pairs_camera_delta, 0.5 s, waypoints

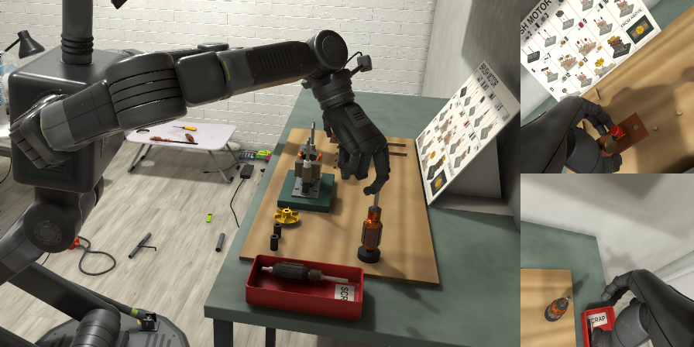R 172 10 888, -4 85 52, 66 41 -63, 40, tips 15 20 124, 24 74 125, 7 74 125, -10 40 66, -22 40 59. L 225 -113 1445, 1 90 44, -98 -8 19, 33, tips 14 -21 124, 24 -68 126, 6 -69 124, -10 -43 56, -22 -42 51. Base. Camera 601, 2 -90 -44

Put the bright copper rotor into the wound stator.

R: position x=+45 y=-8 z=+34 rotation rx=-3.5 ry=-29.8 rz=-17.8 grip=-1 thumb thumb_x=+0 thumb_y=+0 thumb_z=+0 index index_x=+0 index_y=+0 index_z=+0 middle middle_x=+0 middle_y=+0 middle_z=+0 ring ring_x=+0 ring_y=+0 ring_z=-1 little little_x=+0 little_y=+0 little_z=-1 | L: position x=+0 y=+0 z=+0 rotation rx=+0.1 ry=+0.0 rz=+0.0 grip=-15 thumb thumb_x=+1 thumb_y=-17 thumb_z=-3 index index_x=-1 index_y=+8 index_z=-2 middle middle_x=+0 middle_y=+7 middle_z=-3 ring ring_x=+0 ring_y=+1 ring_z=+0 little little_x=+1 little_y=+0 little_z=+0 | base forward=+0 left=+0 turn_left=+0.0
